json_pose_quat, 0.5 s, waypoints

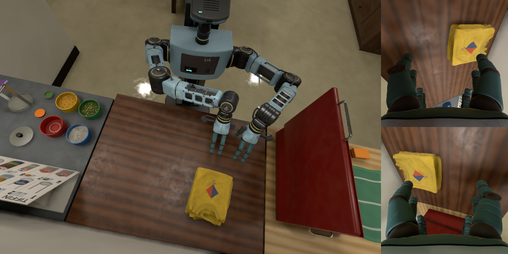R 538 90 1001, 37 1 -93, -90 23 -36, 112, tips 19 -66 131, 19 66 131, -19 66 131, -19 -66 131. L 564 192 1002, 32 -18 -93, 91 -22 35, 112, tips 19 66 131, 19 -66 131, -19 -66 131, -19 66 131. Base. Camera 802 -108 1783, -38 9 -92, -2 99 10
{"right": {"position": [0.538, 0.090, 1.001], "rotation": [0.153, -0.612, 0.768, -0.114], "gripper": 0.112, "thumb": [0.019, -0.066, 0.131], "index": [0.019, 0.066, 0.131], "middle": [-0.019, 0.066, 0.131], "ring": [-0.019, -0.066, 0.131]}, "left": {"position": [0.564, 0.192, 1.002], "rotation": [0.172, 0.779, 0.599, 0.071], "gripper": 0.112, "thumb": [0.019, 0.066, 0.131], "index": [0.019, -0.066, 0.131], "middle": [-0.019, -0.066, 0.131], "ring": [-0.019, 0.066, 0.131]}, "base": [0.000, 0.000, 0.000]}

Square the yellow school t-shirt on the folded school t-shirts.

{"right": {"position": [0.503, 0.097, 1.007], "rotation": [0.148, -0.613, 0.769, -0.110], "index": [0.019, 0.066, 0.132], "ring": [-0.019, -0.066, 0.132]}, "left": {"position": [0.530, 0.200, 1.008], "rotation": [0.167, 0.780, 0.599, 0.068]}}
